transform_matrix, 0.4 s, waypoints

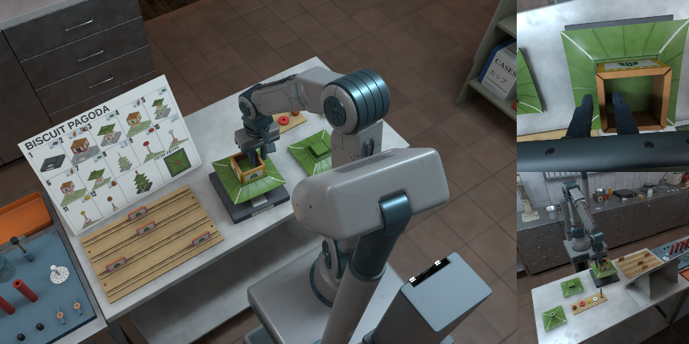R 449 10 125, 0 0 -100, 9 100 0, 24. Base. Camera -240 425 1195, 49 -30 -82, -53 -85 -1
matrix: -0.996 0.087 -0.002 0.449 0.087 0.996 -0.003 0.010 0.001 -0.003 -1.000 0.125; gripper: 0.024
base: 0.000 0.000 0.000

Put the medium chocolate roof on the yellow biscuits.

matrix: -0.996 0.087 -0.002 0.449 0.087 0.996 -0.002 0.005 0.001 -0.002 -1.000 0.152
